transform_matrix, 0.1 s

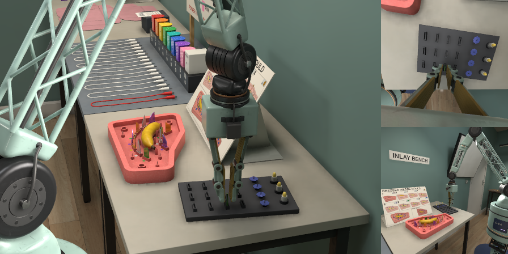R 298 -504 860, 0 0 -100, -15 -99 0, 14. Base. Camera -959 -50 1653, 87 -25 -42, -28 -96 0
matrix: 0.989 -0.146 0.001 0.298 -0.146 -0.989 0.000 -0.504 0.001 0.000 -1.000 0.860; gripper: 0.014
base: 0.000 0.000 0.000

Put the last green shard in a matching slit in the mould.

matrix: 0.989 -0.146 0.002 0.298 -0.146 -0.989 -0.001 -0.504 0.002 0.000 -1.000 0.860; gripper: 0.001
